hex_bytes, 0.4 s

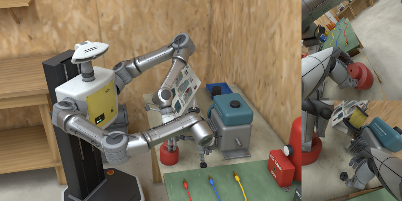R 193 975 1155, 0 100 0, 39 0 92, 43, tips 14 21 134, 26 80 135, 7 80 135, -11 44 72. L 36 950 1219, -1 100 0, -30 0 95, 46, tips 13 -18 134, 26 -80 135, 7 -80 135, -11 -44 67. Base. Camera 1045, -3 50 87, 100 5 0

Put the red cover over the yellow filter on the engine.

8008008008008008009458008008008008008008008008008008008007FF8024C4800800800B348008008007FF8117FC8008008008007F17CE800800800
